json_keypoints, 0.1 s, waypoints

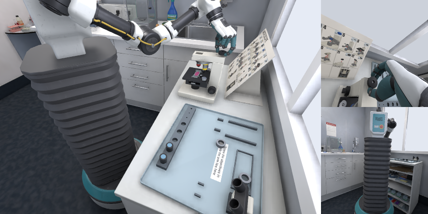R 600 -239 1078, 0 1 -100, 32 -95 -1, 31, tips 14 22 125, 24 69 125, 6 68 126, -10 43 56, -22 41 51. Base. Camera 39 -802 1382, 30 70 -65, 91 -41 -3
{"arm": {"points": [600.6, -240.4, 1198.3, 591.8, -215.1, 1078.6, 608.3, -263.6, 1078.0], "thumb": [14.4, 22.1, 124.6], "index": [23.6, 69.0, 125.2], "middle": [5.7, 67.9, 126.2], "ring": [-10.4, 43.0, 55.9], "little": [-21.9, 41.5, 51.0]}, "base": [0.0, 0.0, 0.000]}

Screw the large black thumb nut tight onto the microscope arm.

{"arm": {"points": [599.9, -240.9, 1198.6, 576.0, -225.4, 1078.8, 622.7, -255.2, 1078.5], "thumb": [14.4, 20.3, 124.7], "index": [23.6, 70.7, 125.3], "middle": [5.7, 71.3, 125.6], "ring": [-10.5, 42.2, 57.7], "little": [-21.7, 41.5, 52.5]}, "base": [-0.2, -0.5, 0.000]}
